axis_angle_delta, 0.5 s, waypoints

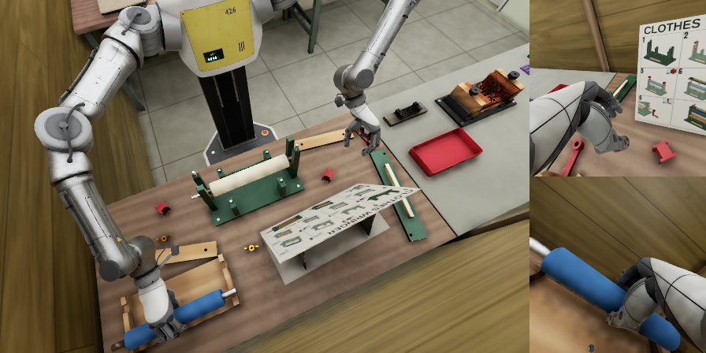R 855 -437 896, 41 0 -91, 91 0 41, 39, tips 13 19 134, 25 73 135, 6 74 135, -12 76 131. L 595 287 955, 24 -30 -92, -78 -63 0, 46, tips 13 -20 134, 26 -81 135, 7 -82 135, -11 -44 71. Base. Camera 914 -154 1687, -42 13 -90, 39 92 -5

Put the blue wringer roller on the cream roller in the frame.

right position: 0.0 0.2 0.5; rotation: -0.40 0.76 0.51 0.3; gripper: 2.4; thumb: 0.5 4.3 -1.5; index: -0.2 -2.2 -0.8; middle: -0.1 -1.3 -0.5; ring: 0.0 -0.6 -0.1
left position: 0.0 0.0 -0.1; rotation: -0.98 0.15 -0.15 0.1; thumb: 0.0 0.0 0.0; index: 0.0 0.0 0.0; middle: 0.0 0.0 0.0; ring: 0.0 0.0 0.0
base: 0.0 0.0 0.0
